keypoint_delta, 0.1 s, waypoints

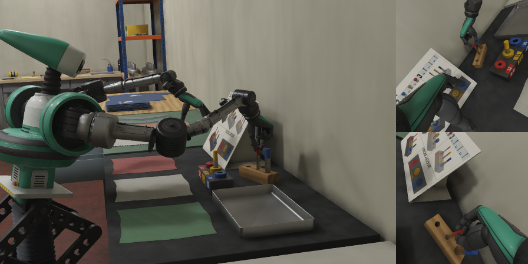R 200 401 1748, 0 100 0, 62 1 78, 7, tips 15 34 124, 24 55 126, 7 57 125, -10 40 66, -21 39 60. L -28 346 1944, -1 100 0, -98 -1 21, 96, tips 15 12 123, 21 -106 124, 4 -106 125, -13 -107 122, -28 -104 102. Base. Camera 526, -1 19 98, 100 5 0

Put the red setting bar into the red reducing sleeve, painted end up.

R500500500503499503498499497t500499500i500499500m500495500r500500500l500500500 L500499500500501499501500503 B500500500
